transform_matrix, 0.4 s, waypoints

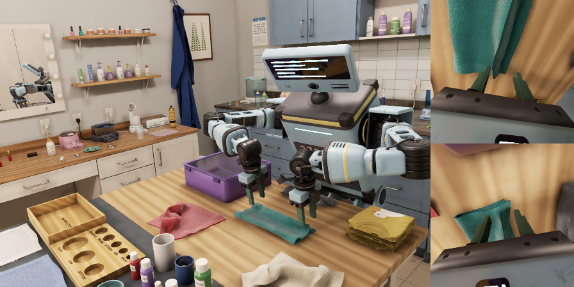R 438 -69 50, -15 0 -99, -99 0 15, 50. L 442 166 49, -13 0 -99, -99 1 13, 50. Base. Camera 1304 771 619, -61 -75 -27, -76 64 -7
right matrix: 0.000 -0.989 -0.149 0.438 -1.000 0.000 -0.002 -0.069 0.002 0.149 -0.989 0.050; gripper: 0.050
left matrix: -0.005 -0.991 -0.131 0.442 -1.000 0.005 -0.002 0.166 0.002 0.131 -0.991 0.049; gripper: 0.050
base: 0.000 0.000 0.000

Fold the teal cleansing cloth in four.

right matrix: -0.002 -1.000 -0.007 0.478 -1.000 0.002 -0.008 -0.071 0.008 0.007 -1.000 0.113
left matrix: 0.001 -1.000 0.010 0.477 -1.000 -0.001 0.002 0.183 -0.002 -0.010 -1.000 0.113
